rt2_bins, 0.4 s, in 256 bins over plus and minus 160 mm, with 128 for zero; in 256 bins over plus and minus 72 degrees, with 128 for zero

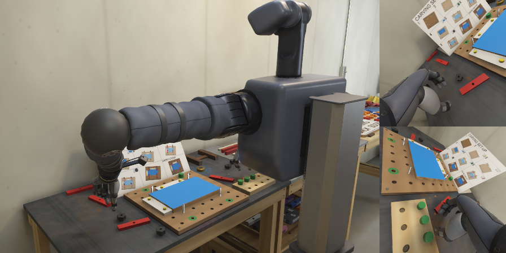R 436 -229 55, 1 0 -100, 62 79 0, 31, tips 15 24 124, 24 70 125, 7 69 125, -10 40 66, -21 39 60. L 387 427 97, 0 0 -100, -99 14 0, 38, tips 15 -20 124, 24 -73 125, 6 -73 126, -10 -40 66, -21 -39 60. Base. Camera -557 762 628, 79 -55 -26, -57 -82 0

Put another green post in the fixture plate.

0 111 105 119 128 128 133 173 128 128 128 128 128 128 128 128 128 128 128 128 128 128 128 128 128 128 128 128 128 155 128 128 128 128 128 128 128 128 128 128 128 128 128 128 128 128 128 128
